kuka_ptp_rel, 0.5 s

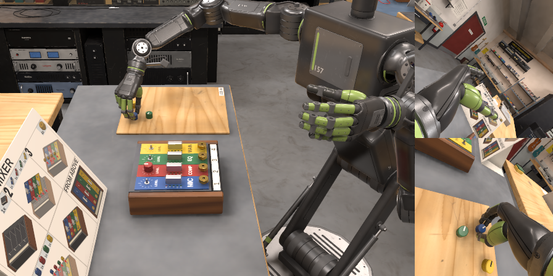R joints 84 73 -108 70 131 -42 -57, 499 -487 31, -1 2 -100, 84 54 0, 21, tips 15 29 124, 24 66 125, 6 64 125, -10 41 66, -21 39 59. L joints 22 28 19 138 43 -62 92, 469 253 419, 63 -77 9, -76 -64 -13, 96, tips 15 12 123, 21 -106 124, 4 -106 125, -13 -107 122, -28 -104 102. Torso joints 455. Base. Camera 1007 710 782, -47 -69 -55, -83 56 2

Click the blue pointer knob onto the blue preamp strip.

R: PTP_REL {A1 -0.03, A2 -0.07, A3 0.01, A4 -0.10, A5 0.04, A6 -0.02, A7 -0.03}
R: GRIP(4.8)
R: SET_thumb({thumb_x 0.1, thumb_y 5.1, thumb_z -0.5})
R: SET_index({index_x 0.2, index_y -1.4, index_z -0.4})
R: SET_middle({middle_x 0.1, middle_y -2.8, middle_z -0.4})
R: SET_ring({ring_x 0.0, ring_y 0.0, ring_z -1.1})
L: PTP_REL {A1 0.02, A2 -0.01, A3 -0.06, A4 -0.06, A5 -0.03, A6 0.03, A7 -0.01}
